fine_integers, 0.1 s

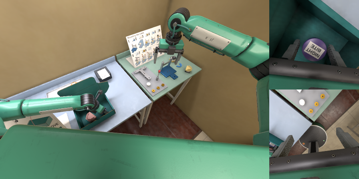R 599 -133 343, 0 0 -100, 0 -100 0, 110. L 404 273 20, 18 -10 -98, -46 -89 1, 72. Base. Camera 127 7 718, 57 5 -82, 8 -100 0
59878,-13334,34290,31401,-4,-35,11000,40382,27275,1997,29803,-7297,3097,7160,0,0,0

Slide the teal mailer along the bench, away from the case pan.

59910,-13259,34405,31388,-4,-34,11000,40386,27226,2605,29823,-7295,3115,7160,-7,3,-4
